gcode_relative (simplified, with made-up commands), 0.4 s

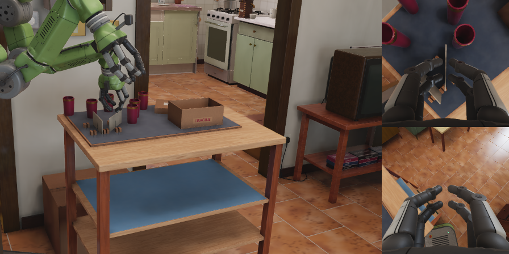R 512 -208 333, 62 -10 -78, -20 -98 -2, 10, tips 18 -13 147, 18 13 146, -18 13 146, -18 -13 146. L 359 260 96, 6 34 -94, 98 -18 0, 10, tips 18 13 147, 18 -13 147, -18 -13 146, -18 13 147. Base. Camera 725 -1422 618, -4 94 -33, 100 6 6

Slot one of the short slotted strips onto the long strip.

T1 G91 G1 X0.3 Y0.0 Z-0.1 A0.0 B0.0 C0.0 S10.0
T2 G91 G1 X0.4 Y1.0 Z-14.0 A0.0 B0.1 C0.5 S9.8
